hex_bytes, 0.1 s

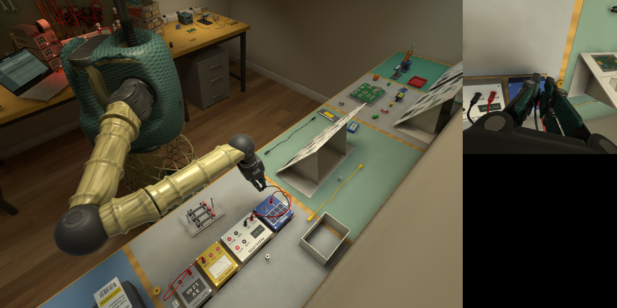R 83 769 558, 30 95 5, 84 -29 47, 11. Base. Camera 893, -3 73 68, 100 3 0

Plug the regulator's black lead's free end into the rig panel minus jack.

7A17CD80886B76B76CFF0800800800
